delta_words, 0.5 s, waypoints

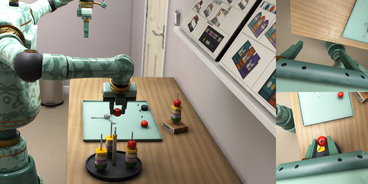R -40 591 1446, -5 89 46, 99 -2 15, 30. L -227 469 2125, 0 100 0, 12 0 -99, 110. Base. Camera 771, 2 34 94, 100 -5 0

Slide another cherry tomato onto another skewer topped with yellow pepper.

R left 46 up 1 near 134 tipaway 0 close 10 L right 0 tipaway 0 B500500500
